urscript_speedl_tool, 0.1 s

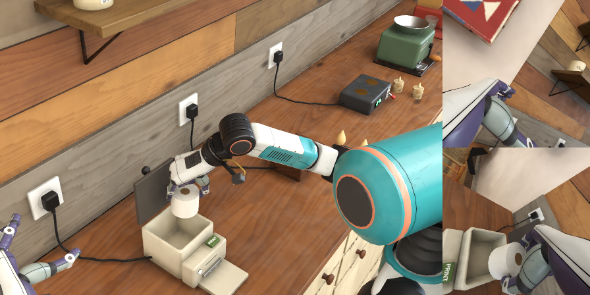R -63 786 876, -9 97 24, -98 -3 -21, 35, tips 15 8 122, 14 86 122, 7 32 71, -8 28 66, -17 30 57. L -273 602 559, 31 13 94, 89 31 -34, 93, tips 15 10 122, 21 -103 119, 4 -105 123, -13 -106 119, -28 -102 98. Camera 964, 2 59 81, 100 -3 0

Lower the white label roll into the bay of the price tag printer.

speedl(in_tool([0.057, 0.052, 0.043, 0.02, 0.00, 0.03]), a=5) # right
rq_move(199) # right
set_thumb([0.000, 0.000, 0.000]) # right
set_index([0.000, 0.000, 0.000]) # right
set_middle([0.000, 0.000, 0.000]) # right
set_ring([0.000, 0.000, 0.000]) # right
set_little([0.000, 0.000, 0.000]) # right
speedl(in_tool([0.000, 0.000, 0.000, 0.00, 0.00, 0.00]), a=5) # left
rq_move(0) # left
set_thumb([0.000, 0.000, 0.000]) # left
set_index([0.000, 0.000, 0.000]) # left
set_middle([0.000, 0.000, 0.000]) # left
set_ring([0.000, 0.000, 0.000]) # left
set_little([0.000, 0.000, 0.000]) # left
